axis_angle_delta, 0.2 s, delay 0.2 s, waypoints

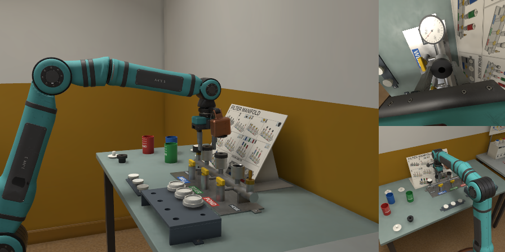R 790 65 121, 0 0 -100, 99 13 0, 46. Camera 380 -1315 439, 24 96 -16, 97 -24 0

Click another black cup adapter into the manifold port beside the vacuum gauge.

position: -0.1 0.0 -1.7; rotation: -0.01 0.52 -0.85 0.3; gripper: 3.6
